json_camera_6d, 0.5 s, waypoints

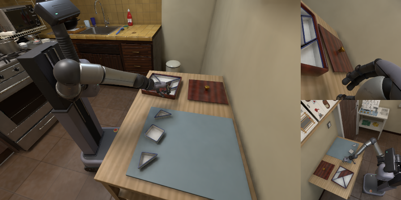R 87 -34 776, 44 68 59, 85 -52 -3, 16, tips 12 25 104, 20 53 105, 6 54 106, -9 33 56. Base. Camera 577, -5 -75 -66
{"arm": {"position": [0.087, -0.034, 0.776], "rotation": [-0.286, -0.511, 0.811, 0.852, -0.522, -0.028], "gripper": 0.016, "thumb": [0.012, 0.025, 0.104], "index": [0.020, 0.053, 0.105], "middle": [0.006, 0.054, 0.106], "ring": [-0.009, 0.033, 0.056]}, "base": [0.000, 0.000, 0.000]}

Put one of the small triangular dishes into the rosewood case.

{"arm": {"position": [0.028, 0.089, 0.641], "rotation": [-0.741, -0.132, 0.658, 0.553, -0.675, 0.488], "gripper": 0.016, "thumb": [0.012, 0.026, 0.105], "index": [0.020, 0.053, 0.106], "middle": [0.006, 0.054, 0.105], "ring": [-0.009, 0.034, 0.055]}, "base": [0.000, 0.000, 0.000]}
